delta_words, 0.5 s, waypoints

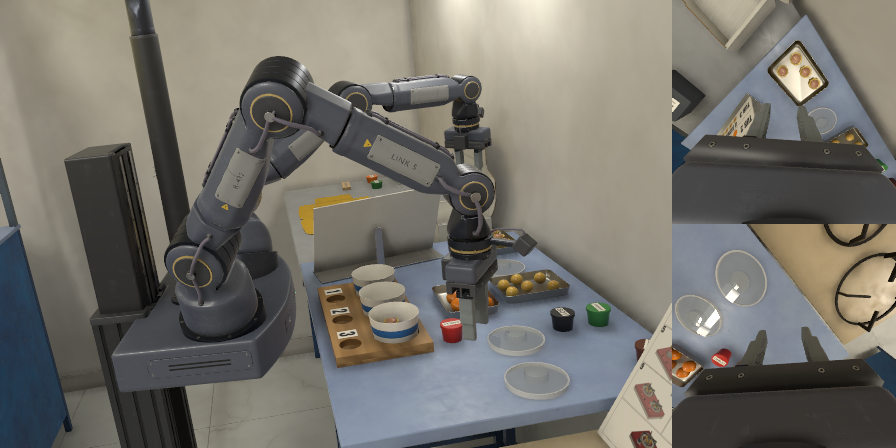R 170 481 954, 1 100 0, -50 1 -87, 49. L 308 413 1682, 3 100 5, 78 1 -62, 38. Base. Camera 1472, -3 29 96, 99 11 0

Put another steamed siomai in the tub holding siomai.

R right 0 L right 17 down 137 away 33 ccw 8 tipright 1 B500500500
